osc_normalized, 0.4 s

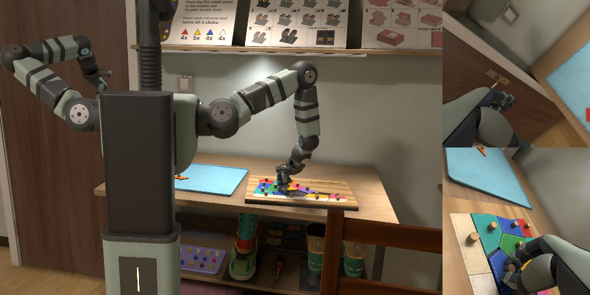R 327 -435 814, 2 2 -100, 95 32 2, 7, tips 13 29 105, 20 49 105, 6 48 106, -9 35 53. L 440 299 1117, 0 0 -100, -100 0 0, 81, tips 13 10 103, 18 -89 104, 3 -89 105, -11 -90 102. Base. Camera -1097 -281 1364, 96 6 -26, 6 -100 2

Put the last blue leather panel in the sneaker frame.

[-0.001, 0.022, -0.001, 0.000, 0.000, 0.000, 1.00, 0.000, 0.000, 0.000, 0.000, 0.000, 0.000, 0.000, 0.000, 0.000, 0.000, 0.000, 0.000, 0.000, 0.000, 0.000, 0.000, 0.000, 0.000, -1.00, 0.000, 0.000, 0.000, 0.000, 0.000, 0.000, 0.000, 0.000, 0.000, 0.000, 0.000, 0.000, 0.000, 0.000, 0.000]
